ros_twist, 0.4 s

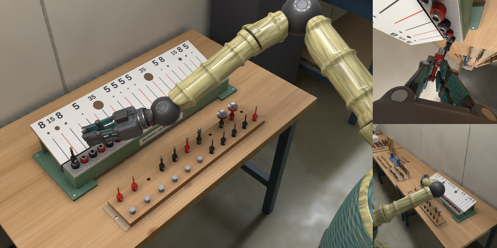R 889 44 179, 73 63 -28, -67 74 -9, 16. Base. Camera 220 600 1043, 37 -61 -70, -85 -53 0

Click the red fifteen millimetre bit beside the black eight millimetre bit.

twist: {linear: {x: 0.034, y: 0.037, z: -0.020}, angular: {x: 0.49, y: -0.32, z: -0.21}}
gripper: {position: 0.000}
cmd_vel: {linear: {x: 0.000, y: 0.000}, angular: {z: 0.000}}
